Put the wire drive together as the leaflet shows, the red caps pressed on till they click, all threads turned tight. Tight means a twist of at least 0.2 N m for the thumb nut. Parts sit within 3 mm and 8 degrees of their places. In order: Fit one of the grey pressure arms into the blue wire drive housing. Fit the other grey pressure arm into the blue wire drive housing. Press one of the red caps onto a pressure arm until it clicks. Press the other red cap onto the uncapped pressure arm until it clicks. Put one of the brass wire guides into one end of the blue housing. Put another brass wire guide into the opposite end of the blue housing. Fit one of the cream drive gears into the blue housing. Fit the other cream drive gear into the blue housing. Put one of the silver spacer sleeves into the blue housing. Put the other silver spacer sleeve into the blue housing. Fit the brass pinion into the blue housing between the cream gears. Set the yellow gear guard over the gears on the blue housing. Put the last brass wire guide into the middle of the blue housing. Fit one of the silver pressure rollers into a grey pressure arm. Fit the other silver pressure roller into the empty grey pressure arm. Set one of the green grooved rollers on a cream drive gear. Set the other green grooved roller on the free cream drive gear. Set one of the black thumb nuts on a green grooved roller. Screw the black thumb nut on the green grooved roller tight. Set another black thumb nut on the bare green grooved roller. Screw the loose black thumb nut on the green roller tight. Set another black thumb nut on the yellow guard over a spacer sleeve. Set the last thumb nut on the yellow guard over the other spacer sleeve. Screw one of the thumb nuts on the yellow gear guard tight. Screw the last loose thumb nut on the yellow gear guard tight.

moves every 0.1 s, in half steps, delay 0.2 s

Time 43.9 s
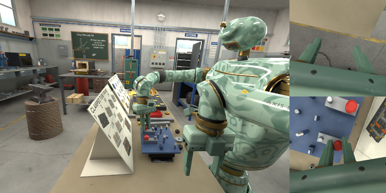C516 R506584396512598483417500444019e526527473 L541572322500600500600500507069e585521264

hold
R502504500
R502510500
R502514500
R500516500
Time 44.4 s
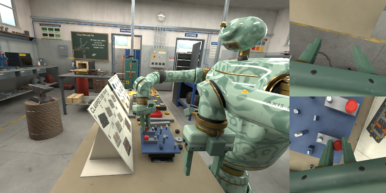C516 R506584396512598483417500444019e526527473 L541572322500600500600500507069e585521264

R500516500
R502514500
R502506500
R502496500
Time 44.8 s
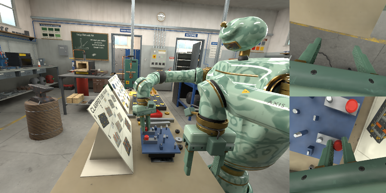C516 R506585396511598483417500444019e526527473 L542572322499600500600501507069e585521264

R502494500
hold
hold
hold
R500494500500500500510
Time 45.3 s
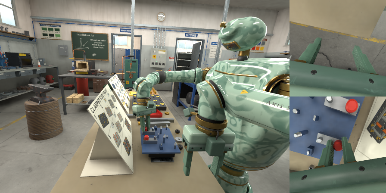C516 R506585396511598484417500444019e526527473 L541572322500600500600500507069e585521264

R500494500500500500507
hold
hold
R502496500
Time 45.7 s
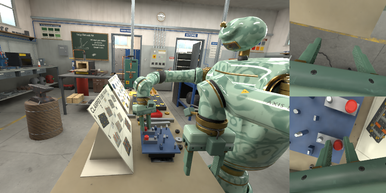C516 R506584396511598484417500444026e526527473 L542572322500600500600500507069e585521264

R502480500
R501460504
R496448517502504500500
R493450537503508503500
R487470571505514503500
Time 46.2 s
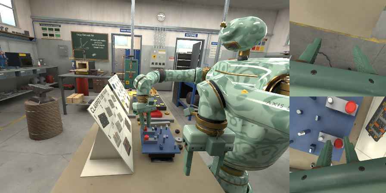C516 R506580396511598484417500444026e526525473 L541572322500600500600500507069e585521264

R481496603509520504504
R477518620511524505500
R478532624513526505500
R479540622515528506500
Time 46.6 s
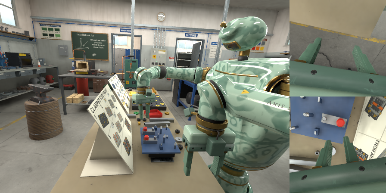C516 R503574410507599486412500452029e529520484 L541572322500600500600500507069e585521264

R479544620516526504500
R481548613514524503500
R485552597510518502500
R491548562508512502500
